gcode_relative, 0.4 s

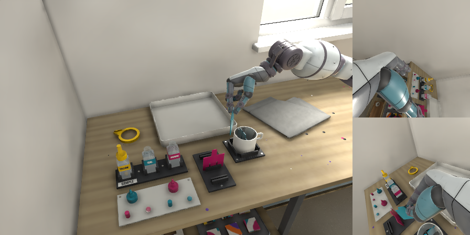R 737 -385 203, 25 68 -69, 89 -45 -13, 0, tips 21 47 152, 25 64 155, 9 55 80. L 618 212 356, 35 -92 -18, -82 -39 43, 119, tips 21 13 152, 30 -130 154, 6 -130 154. Base. Camera 821 303 670, 14 -79 -59, -99 -13 -6

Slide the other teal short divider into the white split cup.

T1 G91 G1 X-31.7 Y-17.9 Z-3.6 A-0.2 B-0.5 C15.5 S0.0
